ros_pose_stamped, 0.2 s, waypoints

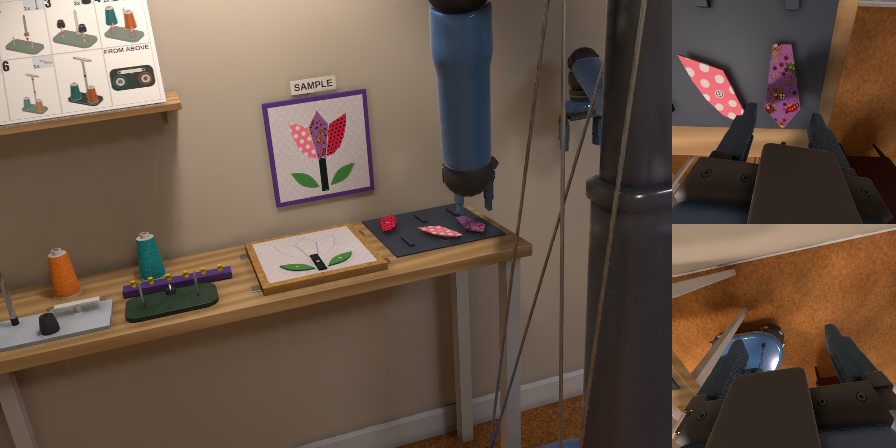R 567 -380 141, 0 0 -100, 0 -100 0, 94. L 440 16 68, 0 0 -100, -16 -99 0, 62. Base. Camera -919 711 614, 91 -22 -35, -28 -96 -10
right_pose: {position: {x: 0.5671, y: -0.3805, z: 0.1408}, orientation: {x: -1.000, y: 0.000, z: 0.000, w: 0.000}}
right_gripper: {position: 0.0940}
left_pose: {position: {x: 0.4402, y: 0.0158, z: 0.0683}, orientation: {x: 0.997, y: -0.081, z: -0.001, w: 0.001}}
left_gripper: {position: 0.0624}
base: {forward: 0.0000, left: 0.0000, turn_left: 0.000}

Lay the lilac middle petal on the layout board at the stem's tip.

right_pose: {position: {x: 0.5670, y: -0.3803, z: 0.1409}, orientation: {x: -1.000, y: 0.000, z: 0.000, w: 0.000}}
left_pose: {position: {x: 0.4402, y: 0.0159, z: 0.0667}, orientation: {x: 0.997, y: -0.080, z: -0.001, w: 0.001}}
